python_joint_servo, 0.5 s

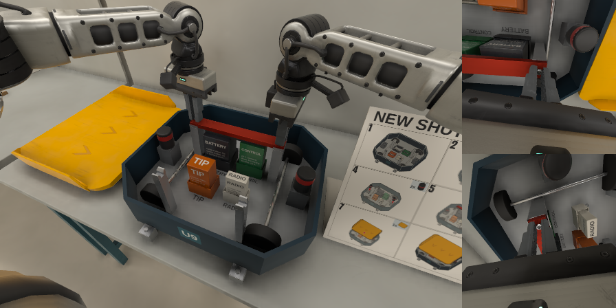R joints 91 -1 -89 59 -89 92 158, 504 45 170, -1 0 -100, -99 12 1, 10. L joints 98 46 -99 82 -84 87 -156, 515 270 172, 0 0 -100, 20 98 0, 9. Torso joints 461. Base. Head 20 45. Camera 117 28 487, 67 24 -71, 34 -94 0
right.servo_j([1.590, -0.021, -1.553, 1.036, -1.555, 1.597, 2.750])
right.gripper.move(0.010)
left.servo_j([1.711, 0.800, -1.735, 1.436, -1.465, 1.519, -2.716])
left.gripper.move(0.009)
torso.move(0.461)
base.move(0.000, 0.000, 0.000)
head.move(0.349, 0.784)

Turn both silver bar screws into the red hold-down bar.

right.servo_j([1.592, -0.022, -1.554, 1.034, -1.556, 1.602, 2.848])
right.gripper.move(0.020)
left.servo_j([1.706, 0.800, -1.729, 1.435, -1.468, 1.522, -2.824])
left.gripper.move(0.024)
